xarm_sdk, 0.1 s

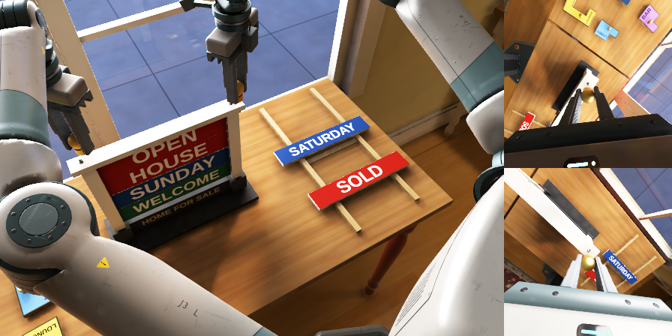R 628 -150 360, 0 0 -100, 24 -97 0, 30. L 773 155 360, 0 0 -100, 94 34 0, 30. Base. Camera 179 340 951, 39 -47 -79, -78 -63 -2
right.set_servo_cartesian([627.7, -150.2, 359.9, -179.8, 0.0, 13.9])
right.set_gripper_position(201)
left.set_servo_cartesian([773.3, 154.7, 359.7, 180.0, 0.1, 110.1])
left.set_gripper_position(200)
base.move(0.0, 0.0, 0.0)

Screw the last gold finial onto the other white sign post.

right.set_servo_cartesian([629.7, -149.8, 359.6, -179.8, -0.1, 14.0])
right.set_gripper_position(135)
left.set_servo_cartesian([773.0, 158.0, 358.2, 179.9, 0.1, 110.0])
left.set_gripper_position(2)
base.move(-0.1, -0.1, 0.0)
